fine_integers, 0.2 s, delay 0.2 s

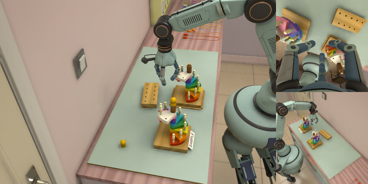R -276 -434 224, 1 2 -100, -77 64 1, 42, tips 0 -29 146, 25 15 146, -25 14 146. Base. Camera 676 -863 978, -75 23 -62, 35 94 -7
-27603,-43355,22424,-13340,28279,211,4231,0,-2935,14632,2543,1472,14626,-2486,1442,14646,0,0,0

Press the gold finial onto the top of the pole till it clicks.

-23582,-53227,17357,-13349,28312,54,4246,0,-2926,14621,2556,1473,14621,-2491,1455,14641,-2,1,0
